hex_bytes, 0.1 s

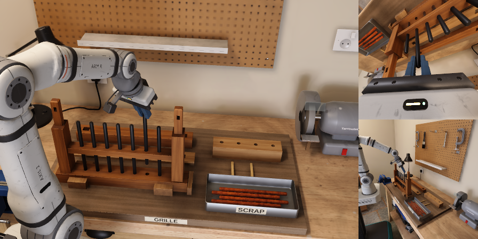R -94 691 998, 22 91 36, -85 0 52, 12. Camera 1001, 1 58 81, 100 -1 0

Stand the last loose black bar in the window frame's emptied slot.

83B800884800800800FF2
